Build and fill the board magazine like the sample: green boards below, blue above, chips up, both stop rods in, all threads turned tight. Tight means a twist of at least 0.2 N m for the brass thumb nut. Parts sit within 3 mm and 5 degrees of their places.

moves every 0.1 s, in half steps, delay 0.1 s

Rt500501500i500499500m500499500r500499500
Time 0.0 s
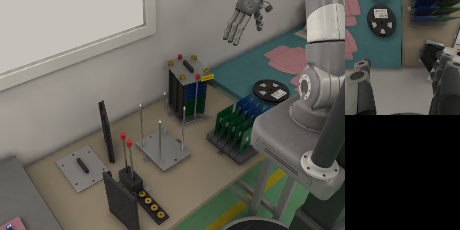C542 R583672582500600500421500439152t500408676i530590678m500590678r470590678e601560495

Rt500509500i500491500m500491500r500491500
R500498500t500512500i500488500m500488500r500488500
Rt500511499i500489499m500489499r500489499
Rt500508499i500490499m500490499r500490499
Rt500507500i500489500m500489500r500489500
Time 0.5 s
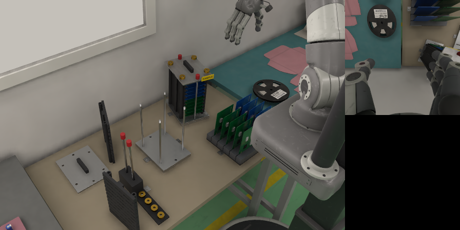C542 R583672582500600500421500439136t500419676i530578678m500578678r470578678e601560495

Rt500506500i500488500m500488500r500488500
Rt500507500i500488500m500488500r500488500
Rt500507499i500488500m500488500r500488500
Rt500508499i500488500m500488500r500488500
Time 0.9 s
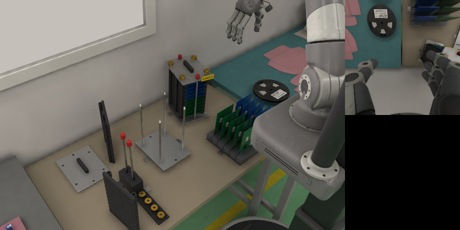C542 R583672582500600500421500439114t500427676i530564678m500564678r470564678e601560495

Rt500509499i500488500m500488500r500488500
Rt500510500i500488500m500488500r500488500
R501500498500502500500t500511500i500488500m500488500r500488500
R505500496500506500500t500511500i500488500m500488500r500488500
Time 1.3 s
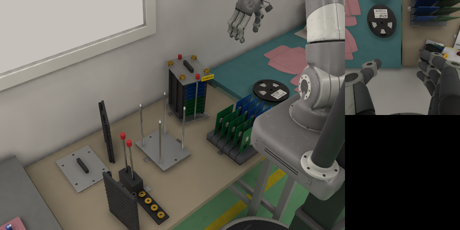C542 R583672582500600500421500439090t500436676i530550678m500550678r470550678e601560495

R507502492500512500500t500511500i500488500m500488500r500488500
R511502490500520500500t500510500i500488500m500488500r500488500e508494493
R513502486500526500500t500512500i500489500m500489500r500489500e514492492
R516504481500530500500t500512500i500495500m500495500r500495500e513490489
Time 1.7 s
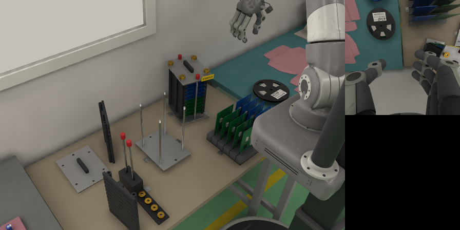C542 R585672581500600500415500447064t500448676i530535678m500535678r470535678e602559494

R516506477500534500500t500512500i500496500m500496500r500496500e513488486
R520506474500540500500t500512500e514488485
R521506473499544502500t500512500e515488483
R522508471499544502500t500505499i500496499m500496499r500496499e515488483
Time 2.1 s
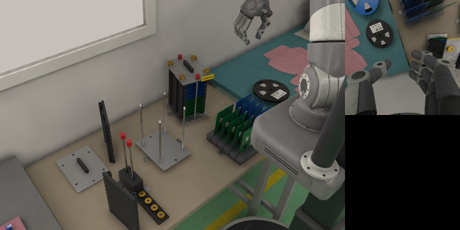C542 R589673576500600500404500471044t500461676i530529678m500529678r470529678e605557491

R520506470500544500500t500502500i500499500m500499500r500499500e515486483
R518506469498546499500t500504499i500498500m500498500r500498500e513486482
R518506469498544499500t500511497i500495499m500495499r500495499e513488482
R518508469500542500500t500501500i500499500m500499500r500499500e513488482
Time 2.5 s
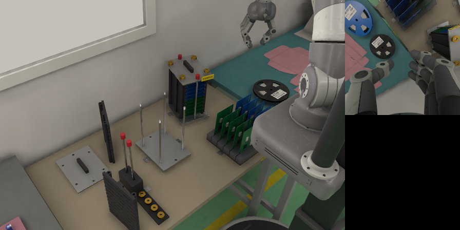C542 R593675569500600500400500506036t500467676i530527678m500527678r470527678e608554487

R517508471500540500500t500500501i500502500m500502500r500502500e511488481
R513504473500536500500e509490484
R511504477500532500500e508492486
R511504481500526500500e506494490
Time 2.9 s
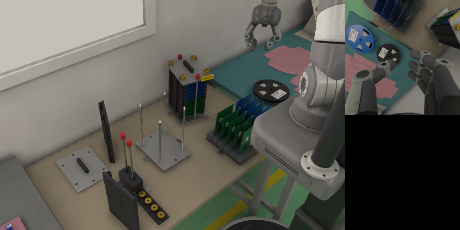C542 R597677563500600500407500536032t500470675i530526678m500526678r470526678e610551483

R507504483498520499500e505496491
R503502490500514500500
R503502495
R501500498500502500500
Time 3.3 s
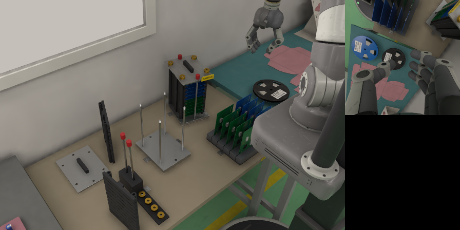C542 R598677560500600500414500551033t500470676i530527678m500527678r470527678e611550480

R500500500
hold
hold
hold
B500500504
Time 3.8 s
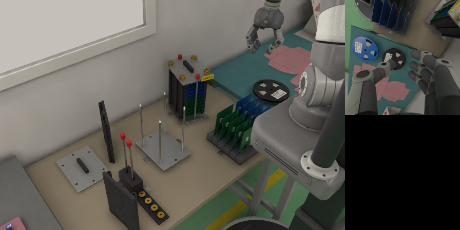C542 R599677559500600500414500552033t500470676i530527678m500527678r470527678e611550480

B500500510
B500500517
B500500524
R498500499 B500500530
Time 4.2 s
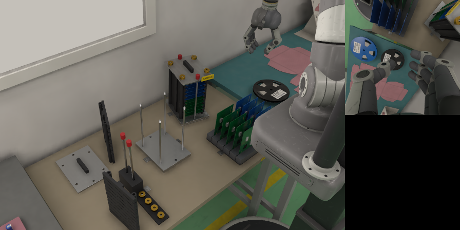C542 R595677559500600500413500549033t500470676i530527678m500527678r470527678e610550480

B500500536
B500500541
B500500547
R498500499 B500500553
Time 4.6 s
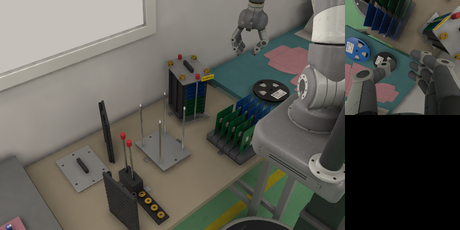C542 R580678556500600500408500540033t500470676i530527678m500527678r470527678e603550479

B500500558
B500500562
B500500566
B500500570
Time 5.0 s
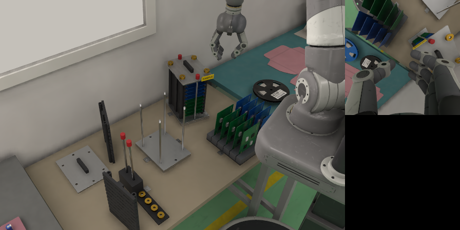C542 R556678547500600500403500523033t500470676i530527678m500527678r470527678e593550476

B500500573
B500500576
B500500578
R498498499 B500500580
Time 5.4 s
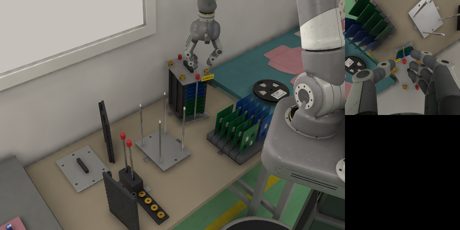C542 R530678530500600500400500501033t500470676i530527678m500527678r470527678e581550469

B500500582
B500500583
B500500584
B500500583
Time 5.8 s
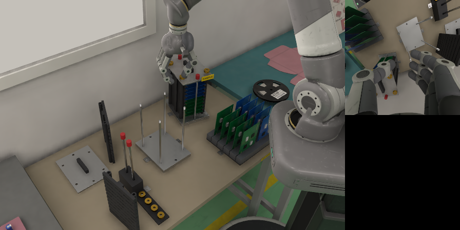C542 R505677505500600500403500476033t500470676i530527678m500527678r470527678e570550458

B500500582
B500500581
B500500580
B500500577
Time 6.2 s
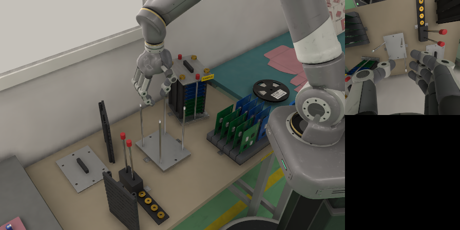C542 R487677474500600500412500452033t500470676i530527678m500527678r470527678e562550445

R502500501 B500500574
B500500571
B500500567
B500500562
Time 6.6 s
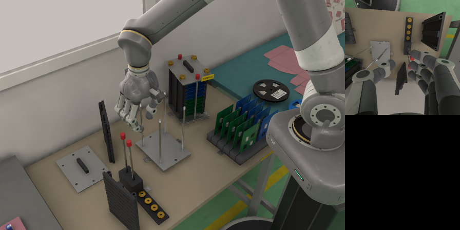C542 R479677442500600500426500433033t500470676i530527678m500527678r470527678e558550432

B500500558
B500500553
B500500548
B500500542
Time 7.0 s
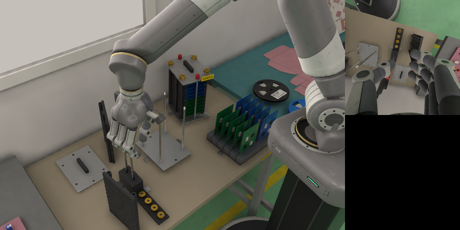C542 R477677417500600500439500421033t500470676i530527678m500527678r470527678e557550421

B500500537
R501500503 B500500531
B500500524
B500500517
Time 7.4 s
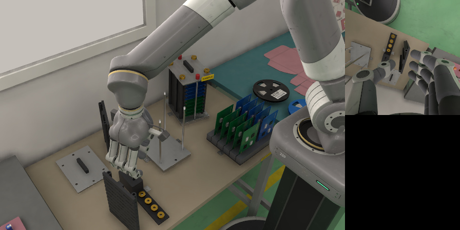C542 R479677401500600500449500414033t500470676i530527678m500527678r470527678e557550414

R499500502 B500500511
hold
B507500499
B521500494
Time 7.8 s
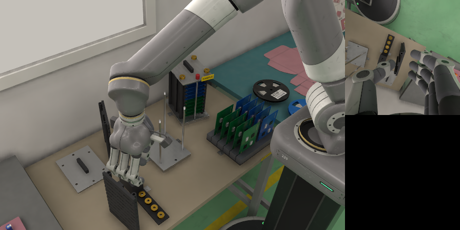C542 R479677396500600500452500412033t500470676i530527678m500527678r470527678e558550412

B536500490
B548499487
R497502498501500498500 B554499485
B555499486
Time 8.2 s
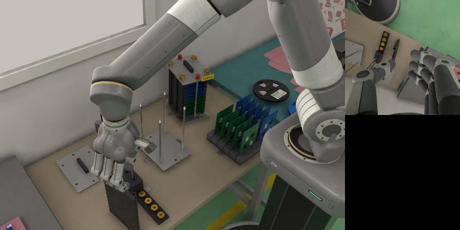C542 R468677391499600500450500414033t500470676i530527678m500527678r470527678e547550405

B551499488
B542500490
B529500494
B513500496
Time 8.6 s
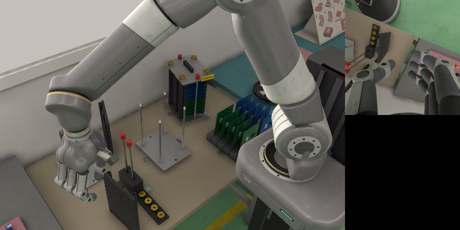C542 R449678382500600500446500416033t500470676i530527678m500527678r470527678e528550393

B502500493
B499500485
B500500474
B500500463
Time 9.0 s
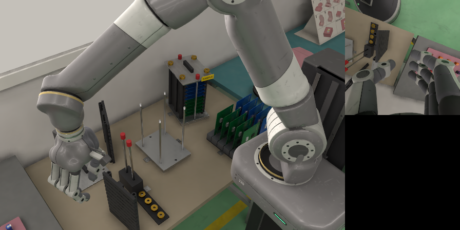C542 R447677384500600500444500417033t500470676i530527678m500527678r470527678e526550393

R499500502 B500500453
B500500444
B500500436
R499502502 B500500430
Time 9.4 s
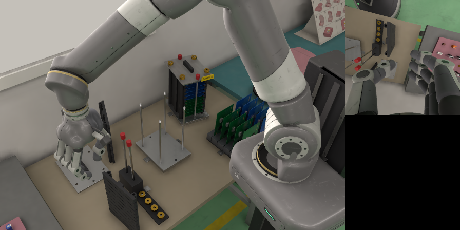C542 R446677404500600500433500425033t500470676i530527678m500527678r470527678e526550401

B500500427
B500500425
B500500424
B500500426
